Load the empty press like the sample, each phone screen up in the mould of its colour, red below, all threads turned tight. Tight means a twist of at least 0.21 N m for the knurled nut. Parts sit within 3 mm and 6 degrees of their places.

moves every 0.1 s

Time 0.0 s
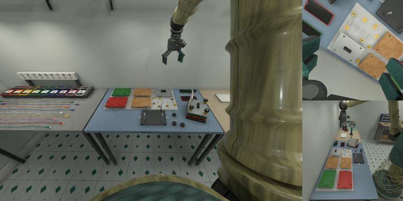C539 R539561436500600500405500468112e542466322

hold
B500500503
B500500511
B500500521
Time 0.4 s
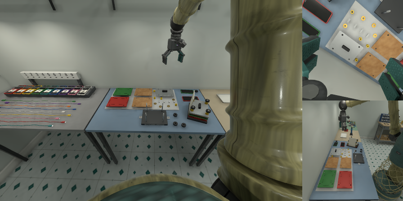C539 R539561436500600501405500468112e543466321

R497500500 B500500531
B500500541
B500500551
R498499500 B500500558
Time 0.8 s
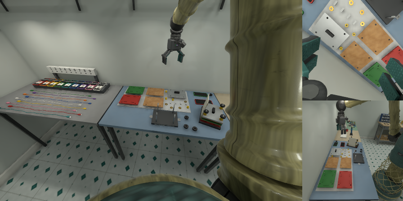C539 R539561436500600500405500468112e544466321

B500500565
B500500569
B500500574
R499500500 B500500577
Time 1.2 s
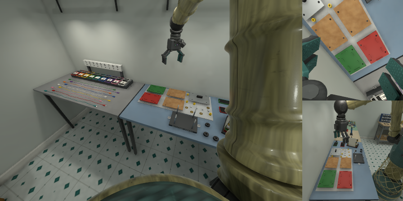C539 R539561436500600500405500468112e545466321

B500500577
R499499499 B500500578
B500500575
B500500572
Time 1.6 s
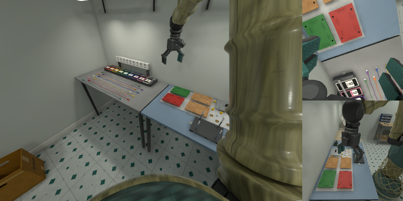C539 R539561436500600500405500468112e545467321

B500500567
B500500562
B500500554
R501500499 B500500545
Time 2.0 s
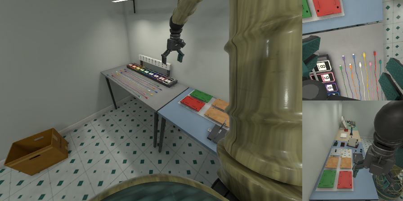C539 R539561436500600500405500468112e544467321

R502500499 B500500536
B500500526
R501499500 B500500516
R502499499 B502500506
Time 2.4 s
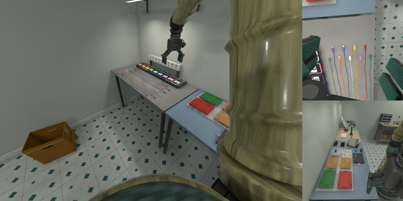C539 R539561436500600500405500468112e542466322

B510500500
B525500499
R499502503 B539500499
B548500499
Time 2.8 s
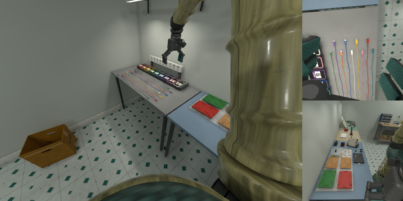C539 R540561436500600501405500468112e543466319

B549500500
B546500500
B535500500
B520500500
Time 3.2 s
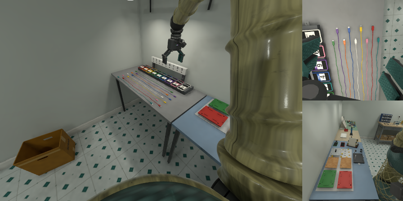C539 R540561436500600500405500468112e543466320

B506500498
B500500492
B500500484
B500500476
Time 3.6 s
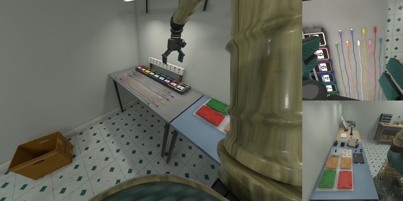C539 R540561436500600500405500468112e541466322

R501502501 B500500467
R502499498 B500500459
B499500452
B499500446
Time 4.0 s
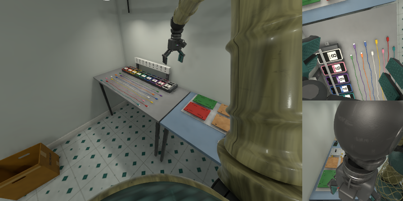C539 R540561436500600500405500468112e540466322

R501500500 B500500440
B500500435
B500500430
R500499498 B500500426
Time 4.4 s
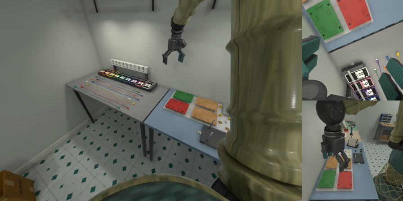C539 R540561436500600500405500468112e540466323

R500499499 B500500422
B500500421
B500500419
R500499499 B500500420
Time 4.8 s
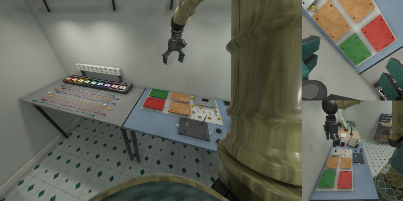C539 R540561436500600500405500468112e540466323

B500500420
B500500421
B500500424
B500500428
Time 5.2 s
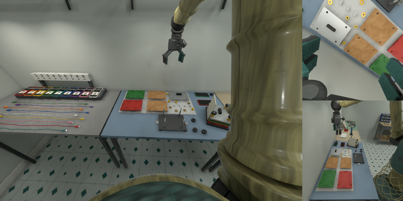C539 R540561436500600500405500468112e540466322

B500500433
B500500437
B500500443
R498500500 B500500448
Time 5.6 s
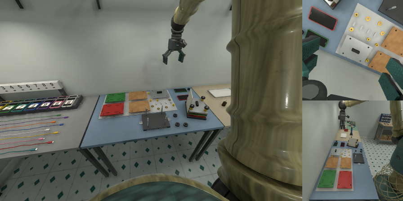C539 R540561436500600500405500468112e541466322

B500500456
B500500463
B500500471
R498499500 B500500479
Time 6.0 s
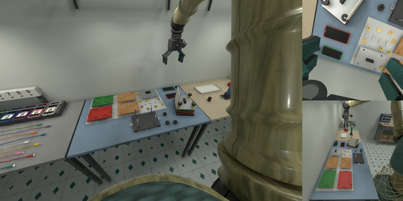C539 R540561436500600500405500468112e542466322

B500500487
R497500500
hold
hold
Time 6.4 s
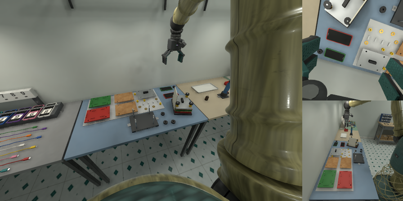C539 R539561436500600500405500468112e542466322

hold
hold
R500498500
R499495500e500495500
R499490499e500489500
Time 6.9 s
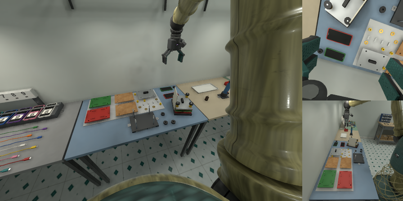C539 R539561436500600500405500468112e542467322

R500485499e500484500
R500480500e500481500
R500476500e500479500
R499473499e500478498
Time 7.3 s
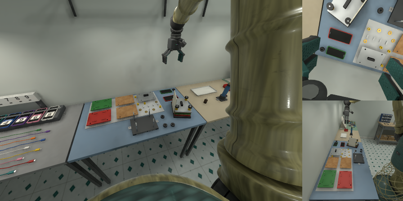C539 R539560436500600500405500468112e542467321

R499476499e500479499
R500480500e500480500
R500481501e500480501
R500480500e500480500
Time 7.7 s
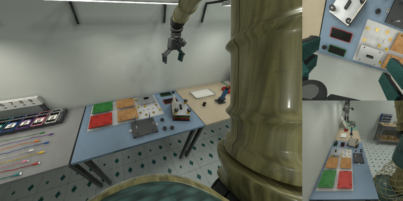C539 R539559436500600500405500468112e542467321

R500478499e500480500
R499479499e500480500
R499472503e501477498
R499500501501500500500
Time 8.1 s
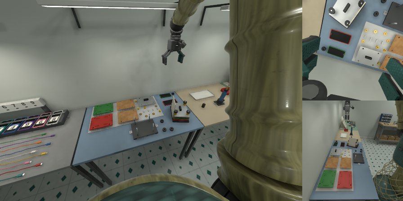C539 R539561435500600498405500468112e542467322

hold
R499500501500500500500
hold
hold
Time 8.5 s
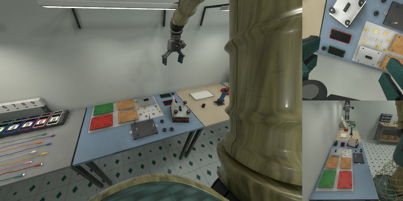C539 R539562435500600499405500468112e542467322

R500503499
R500506497
R500507496
R500505497
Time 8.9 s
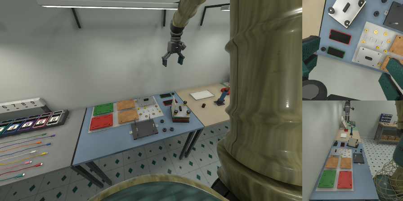C539 R540564434500600499405500468112e542466322

R500502499
hold
hold
hold
R500508499
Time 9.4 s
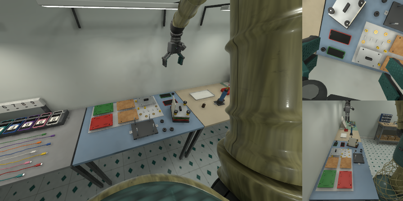C539 R540565434500600499405500468112e542467322

R499518498
R499524492
R499526484
R498524472
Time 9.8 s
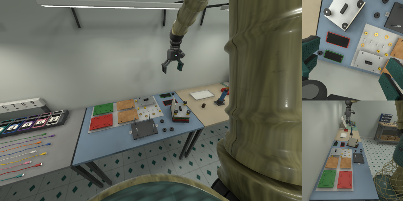C539 R539576429500600499405500468112e542467322

R498521464
R498517464
R499516469
R499512477
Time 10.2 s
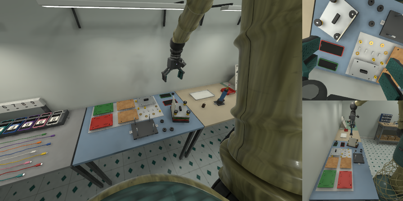C539 R539584415500600499405500468112e542462315

R499508484
R499503492
hold
R500500500
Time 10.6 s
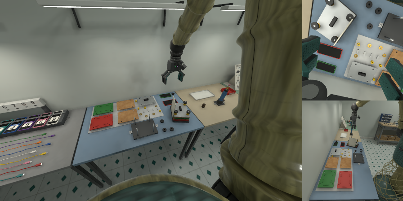C539 R539586412500600499405500468112e541461312

hold
hold
hold
R500500500e498497502
Re498495504
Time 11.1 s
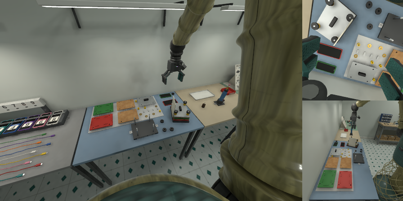C539 R539586412500600499405500469112e541461313

Re499493506
Re499491507
Re499489508
Re500489509
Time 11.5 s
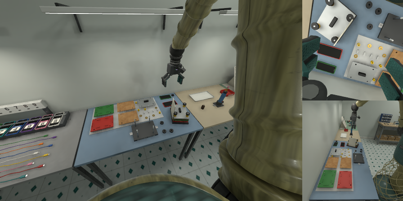C539 R539592412500600499405500468112e541463316

Re500488510
Re499487511
Re499486511
R499501499e499487512
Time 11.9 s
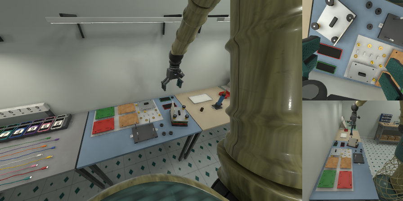C539 R539601412500600499405500468112e540466320

Re500487511
Re500487511
Re499487511
Re499487511
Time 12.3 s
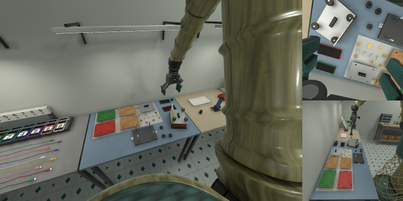C539 R539610412500600499405500468112e540469325

Re500488511
R500499499e500490510
Re500491508
Re500493507
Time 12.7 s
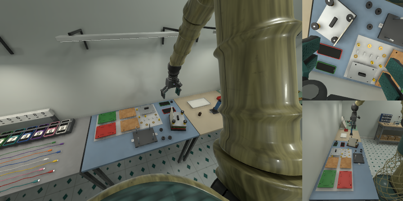C539 R539617411500600499405500468112e540472330

Re500495505
hold
Re500497502
hold
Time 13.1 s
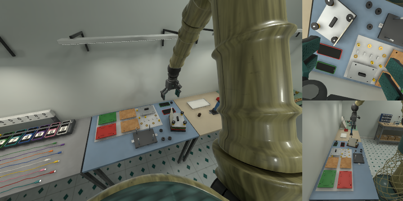C539 R539620411500600499405500468112e540474332

hold
hold
hold
R499499500
